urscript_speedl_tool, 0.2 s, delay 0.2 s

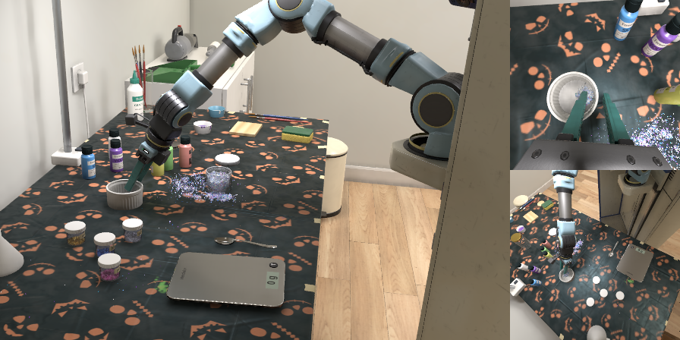R -279 623 1390, -46 87 17, 36 0 93, 30. Camera 663, 2 38 92, 100 -5 0

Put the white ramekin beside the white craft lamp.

speedl(in_tool([0.011, 0.009, -0.211, 0.00, 0.00, 0.00]), a=5)
rq_move(33)
